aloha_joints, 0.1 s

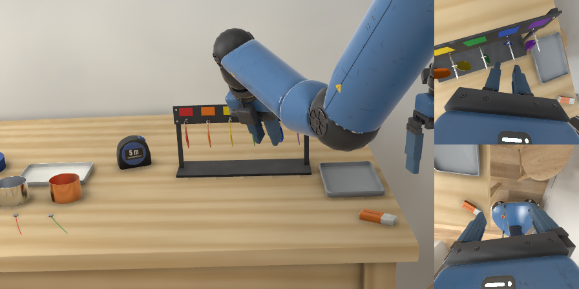R joints -35 17 97 1 -112 -151, 455 46 93, 3 4 -100, 10 -99 -3, 94. L joints 18 30 74 24 -89 125, 659 308 98, 34 -32 -88, -64 -77 3, 27. Torso joints 690. Camera -517 567 537, 93 -12 -35, -15 -99 -5
[0.315, 0.515, 1.291, 0.426, -1.556, 2.188, 0.29, -0.604, 0.299, 1.699, 0.014, -1.952, -2.635, 1.00, 0.690]

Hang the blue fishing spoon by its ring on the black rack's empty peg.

[0.322, 0.509, 1.300, 0.427, -1.562, 2.184, 0.29, -0.604, 0.299, 1.699, 0.014, -1.952, -2.635, 1.00, 0.690]
